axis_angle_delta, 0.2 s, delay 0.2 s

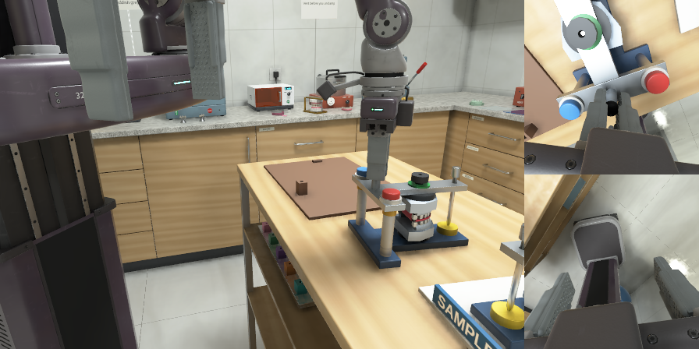R 315 -152 1165, 0 0 -100, 0 -100 0, 94. L 418 219 1000, 1 0 -100, 1 -100 0, 15. Base. Camera 489 -351 1187, -42 85 -33, 90 44 -3

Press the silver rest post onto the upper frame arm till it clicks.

right position: -0.1 0.0 0.0
left position: -0.1 0.0 -0.6; gripper: 0.0
base: 0.0 0.0 0.0
